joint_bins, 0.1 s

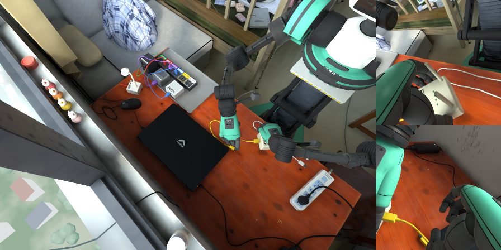R joints 54 29 -29 92 69 -81 1, 563 -87 137, -20 28 -94, 77 64 3, 17, tips 17 24 107, 17 69 107, 6 43 74, -10 40 66, -21 39 60. L joints 79 18 -66 75 -76 101 108, 456 8 111, -10 11 -99, 68 73 1, 63, tips 13 -8 124, 21 -86 125, 4 -86 125, -12 -86 122, -28 -85 109. Torso joints 207. Base. Camera 878 -27 878, -26 -31 -91, -71 70 -3

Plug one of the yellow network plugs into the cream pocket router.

123 135 129 134 125 134 140 47 128 128 128 128 128 128 128 128 128 128 128 128 128 128 128 124 130 126 134 128 129 125 127 128 128 128 128 128 128 128 128 128 128 128 128 128 128 128 128 128 128 128
